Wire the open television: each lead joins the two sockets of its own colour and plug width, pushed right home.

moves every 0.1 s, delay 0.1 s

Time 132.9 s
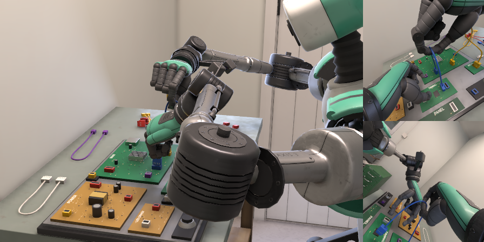C520 R496592509474574438491434426000t517541607i519551608m507545562r490543556l478542551e573596604 L498617501513593535594500466027t515482625i515424626m506457574r490460566l478461560e511574389

hold
hold
hold
hold
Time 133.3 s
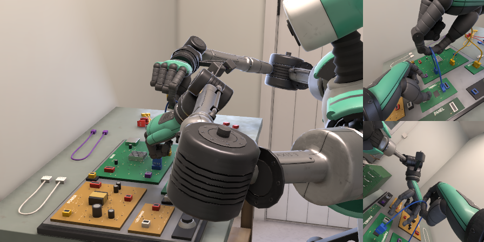C520 R496592509474574438491434426000t517541607i519551608m507545562r490543556l478542551e573596604 L498617501513593535594500466027t515482625i515424626m506457574r490460566l478461560e511574389

hold
L505501503499500499500t500503500i500497500
L510503508499500498500t500504500
L515506514498501497500
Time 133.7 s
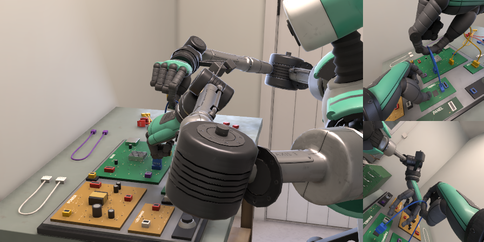C520 R496592509474574438491434426000t517541607i519551608m507545562r490543556l478542551e573596604 L500618503514593535594499466030t515484625i515422626m506457574r490460566l478461560e510574392

L518508517498501496500
L516507515499501496500
L512505511
L507502505500500499500
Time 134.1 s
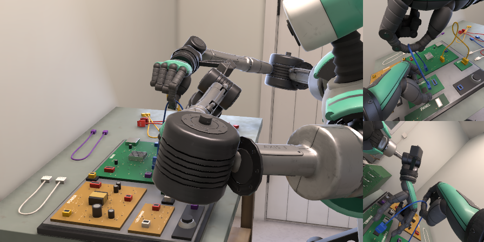C520 R496592509474574438491434426000t517541607i519551608m507545562r490543556l478542551e573596604 L506621509519593533593493465032t515486625i515421626m506457574r490460566l478461560e506574399

hold
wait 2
Lt501494500i500506500
hold
L500499500499500500500t500494500i500506500
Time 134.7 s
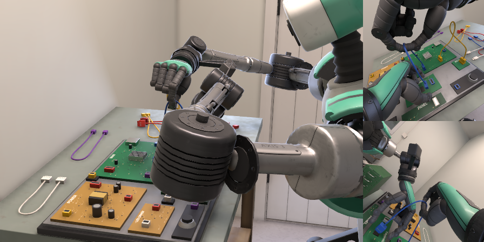C520 R496592509474574438491434426000t517541607i519551608m507545562r490543556l478542551e573596604 L507621509519593533593493465028t515483625i515424626m506457574r490460566l478461560e506574400

Lt500495500i500507500
Lt500496500i500507500
Lt500495500i500507500
Lt500495500i500507500
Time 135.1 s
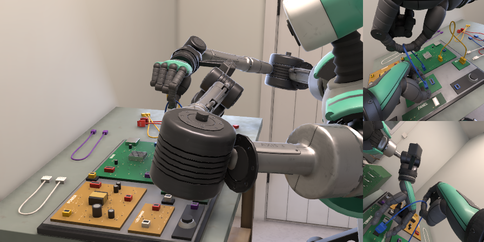C520 R496592509474574438491434426000t517541607i519551608m507545562r490543556l478542551e573596604 L507621509519593532593493465018t515477625i515432626m506457574r490460566l478461560e505573400

Lt500495500i500507500
Lt500495500i501508500
Lt500494500i501508500
Lt500497500
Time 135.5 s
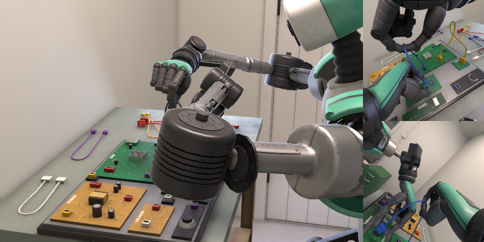C520 R496592509474574438491434426000t517541607i519551608m507545562r490543556l478542551e573596604 L507621509519593532593493465009t515472625i516439626m506457574r490460566l478461560e505573400

R500500500 L501500500t500494498i501507497m500500499l501499499
R500504503 L504500500501498501500t501488496i502512495m500500497r500500497l501499498
R499509506 L506501499501495502500t501484495i502515494l501499497
R498515511e507503502 L503502501501492503500m500500497
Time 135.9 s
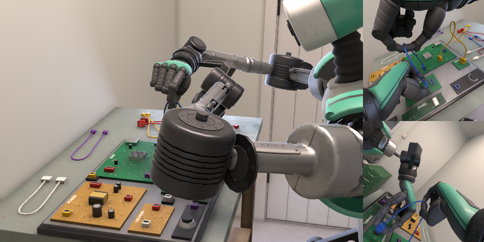C520 R496594510474574438491434426000t517541607i519551608m507545562r490543556l478542551e574597604 L508621509518593533594494467008t515472624i516442626m506456573r490460564l479461558e505573401

R497518515 L497502504502490504500t501484496i502515495m500500497r500500497l500500498
R497514514 L492502505501491504500m500500497l500500498
R498508509 L490502505501494503500m500500497r500500497l500500498
R499502504 L492501502
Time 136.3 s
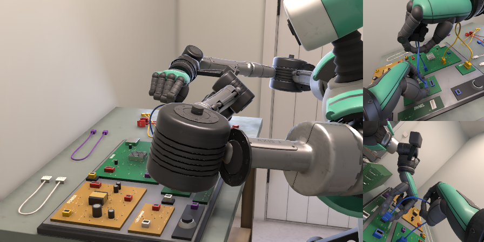C520 R495600515474573437491433426000t517541607i519551608m507545562r490543556l478542551e577599605 L506622511509593536598499479007t515471625i516441626m506456569r491460561l479460556e503573405

L497500500500499500500m500500497r500500497l500499498
Le501495501
hold
Lt502485495m500500497r499499498l500499498
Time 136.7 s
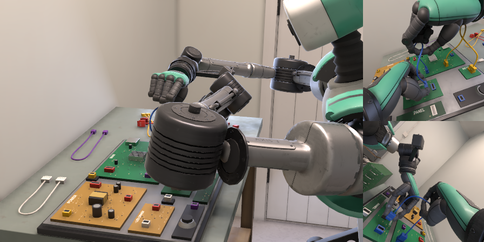C520 R495600516474574438491434426000t517541607i519551608m507545562r490543556l478542551e577599605 L504622511508593536598500480007t515471625i516441626m506456566r491460558l479459553e504572406

hold
hold
Lt502485496i503516494m500499498r500498499l500499499
L501499500
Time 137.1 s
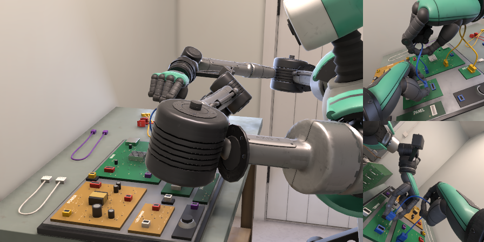C520 R495600516474574438491434426000t517541607i519551608m507545562r490543556l478542551e577599605 L504622511508593536598500480007t515471624i516441626m507456564r490459557l478458552e504572406

hold
hold
hold
hold
R502501505 L501501505500500501500
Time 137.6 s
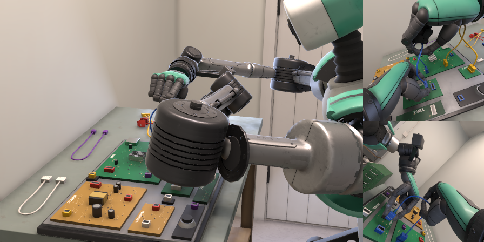C520 R495600516474574438491434426000t517541607i519551608m507545562r490543556l478542551e577599605 L504622511508593536598500480008t515471624i516442626m507455562r490457556l478458551e504572406

R503502509 L503502509499500502500
R503503511 L503503511
R502503510 L503503510499500501500
R501506506 L502506506
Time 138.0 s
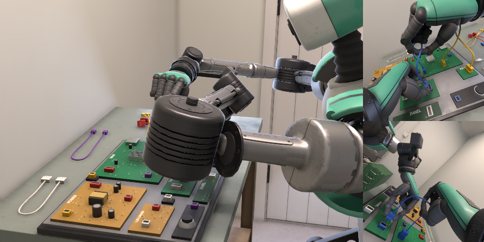C520 R496601519474573437491434426000t517541607i519551608m507545562r490543556l478542551e580599606 L505623515506593535598501480008t515471624i516442626m507455562r490457556l478458551e502571412

R501508502 L501508502
R501507499 L500508500
R500504499 L500506499
R500502500
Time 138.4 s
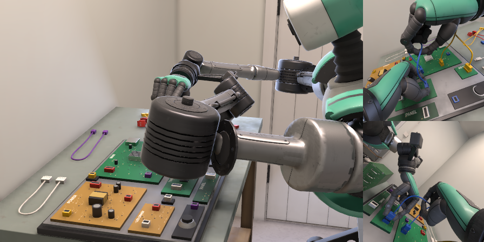C520 R496604520474573437491434426000t517541607i519551608m507545562r490543556l478542551e581600606 L505626516506593535598502480008t515471624i516442626m507455562r490457556l478458551e501573412

R500501500 L501503500
hold
hold
hold
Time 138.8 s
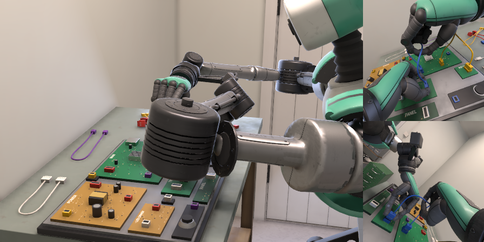C520 R496604520474574437491434426000t517541607i519551608m507545562r490543556l478542551e581600606 L505626516505593535598502480008t516471624i516442626m507455562r490457556l478458551e501573412

hold
L500504500
L501506499t503476492i503522491m500500501l501501500
L501508499t504470488i505528486
L501508499499500500500t503469488i503529486
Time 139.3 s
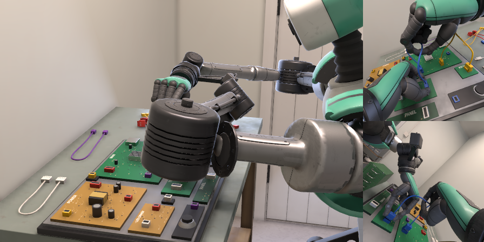C520 R496604520474574437491434426000t517541607i519551608m507545562r490543556l478542551e581600606 L506627516505593535598502480007t517471624i520442626m507455563r490457556l478458551e501574412

Li501529485
Lm500500499
L500507499
hold
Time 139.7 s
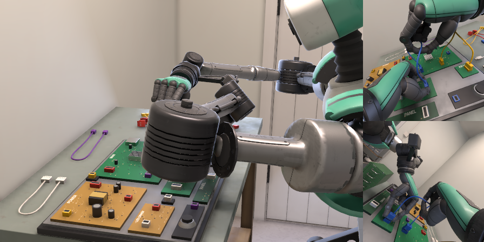C520 R496604520474574437491434426000t517541607i519551608m507545562r490543556l478542551e581600606 L506627516505593535598502480007t516470624i516442626m507455563r490457556l478459551e501574412

hold
hold
L501505499
hold
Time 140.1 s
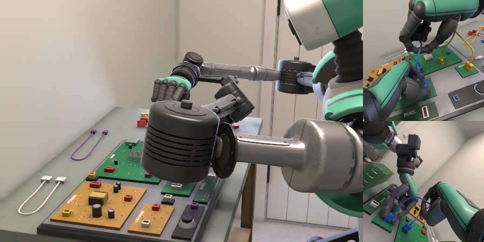C520 R496604520474574437491434426000t517541607i519551608m507545562r490543556l478542551e581600606 L505628516505593535598502480007t516470624i516442626m507455562r490457556l478459551e501574412

hold
hold
hold
hold
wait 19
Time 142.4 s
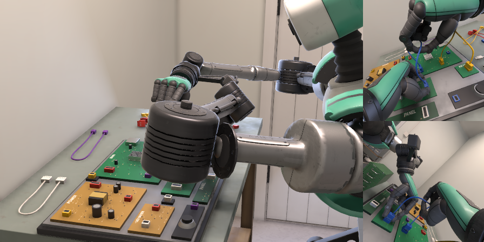C520 R496604520474574437491434426000t517541607i519551608m507545562r490543556l478542551e581600606 L506628516505593535598502480007t516470624i516442626m507455562r490457556l478459551e501574412

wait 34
Lt502470488
hold
hold
hold
hold
hold
hold
hold
hold
hold
hold
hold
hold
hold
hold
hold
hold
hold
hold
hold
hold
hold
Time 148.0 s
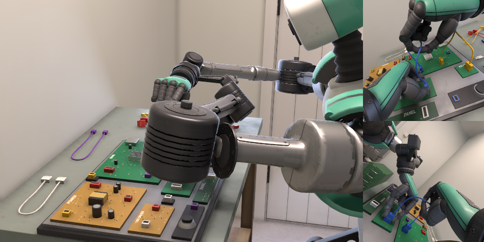C520 R496604520474574437491434426000t517541607i519551608m507545562r490543556l478542551e581600606 L506628515505593535598502480007t516470624i516442626m507455562r490457556l478459551e501574412

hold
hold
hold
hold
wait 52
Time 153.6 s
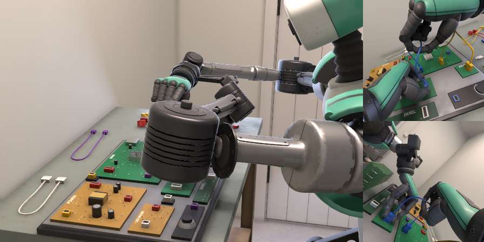C520 R496604520474574437491434426000t517541607i519551608m507545562r490543556l478542551e581600606 L506628515505593535598502480007t516470624i516442626m507455562r490457556l478459551e501574412

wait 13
Rt502509494i502491494 L501503500t501478493i504524490
Rt501502497i501499497m500500502r500499502l500499501 L501502500t500492498i501508497
Rt499489501i498514499m500499507r500499504l501499503 L500500500t500501500i499500500
Rt498479500i497523499m500500507r500496507l501498507 L500498499t500501500i499499500
Rt499479501i497522501m500498508r500498508l501498506 L499495495t500502500i500499500
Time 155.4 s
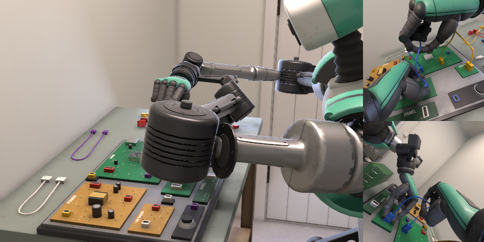C520 R496604520474574437491434426000t517537607i519557607m507544566r490542559l478541553e581600606 L506627515505594535598502480009t515472624i515440626m507455562r490457556l478459551e501574412

Rt500486500i498513500m499500506 L499492490t500502500i500498500
Rt500494499l500499502 L498491488t500505500i499494499m500500502r500501501l500501501e505495485
R501499500t500498499l500500502 L498493489t500508500i499488499r500503503l500501504e505495487
R501498503m500500501r500500501 L499496492t499505500i499490499m500501507r500502506l500501503e504496491
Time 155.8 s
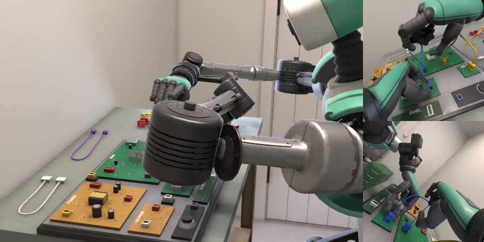C520 R496604520474574437491434426025t516519607i516575607m506544574r490540565l479539559e581600606 L505624512505594535598502480014t516475624i515436626m507455563r490458557l478459552e503572407

R502495505 L499498495t500501500i500495500m500503506r500501504l501501506e502500494
R504490509 L499498498t500499500m500501508r500500503e501500497
R506486513 Lt500499500m500500506r500500502
R506485515 Lr500500502l500500502
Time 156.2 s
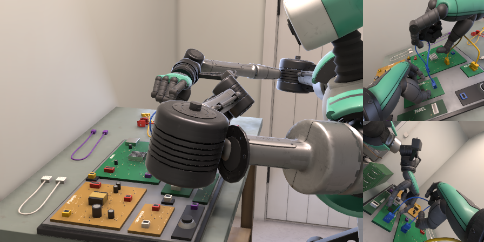C520 R497601523474573437491434426026t516519606i516575607m506544574r490540566l478539560e583598607 L504624510505594535598502480020t515478624i515429625m507457571r490460562l479460558e504572405

R506486514 Lr500500502
R504489510 Lr500500502
R502492506 Lr500500502
R501496503 Lr500500502
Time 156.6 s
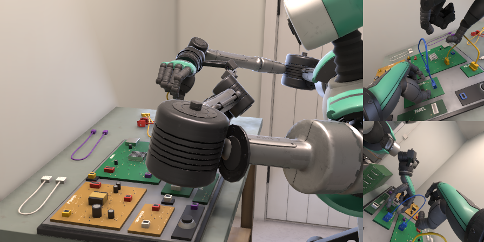C520 R499596528474573437491434426026t516519606i516575607m506544574r490540566l478539560e586597607 L504624510505594535598502480020t515478624i515429626m507456574r490460564l479460559e504572405

hold
hold
L499496500t500497500i500503500
L495492500501501500500t500495500i500505500
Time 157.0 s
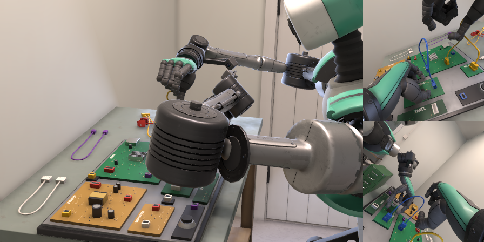C520 R499595529474574437491434426026t516519606i516575607m506544574r490540566l478539560e586596607 L504623510505594535598502480020t515478624i515429626m507456574r490460566l479460559e504572405

L486490501501502499500i500505500
L477490502501502499500t500496500i500505500
L471493503501502499500i500503499
L470496504501502499500t501489497i502512496m500500498r500500498l500500499
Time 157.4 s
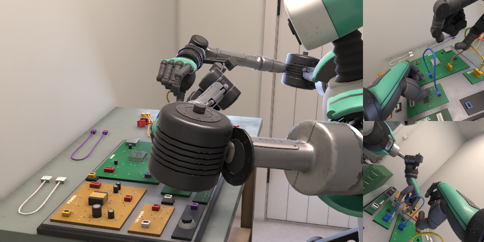C520 R499595529474574437491434426026t516519606i516575607m506544574r490540566l478539560e586596607 L496619511508593536597501478012t515472624i515435625m507456574r490460566l479460559e505572402

L475499503500502499500t500499500i500502500m499500500r499500500l500501500e500502498
Re501497501 L483500502t500490497i501510497m500500499r500500499l500500499e500499499
L492500501t501484495i502515495m500500497r500500497l501500497
Lt499503501i499495501m500500501r500500501l501500501
